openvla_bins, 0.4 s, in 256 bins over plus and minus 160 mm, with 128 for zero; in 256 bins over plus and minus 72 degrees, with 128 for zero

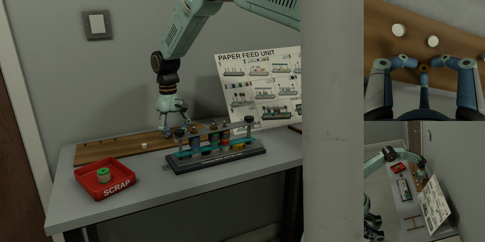R -35 45 900, 7 94 34, -99 9 -5, 31, tips 0 -23 133, 20 12 133, -20 12 133. Base. Camera 357, -7 -94 -34

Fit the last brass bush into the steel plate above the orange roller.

128 128 128 128 128 128 38 128 132 129 124 126 128 131 125 128 128 128 128
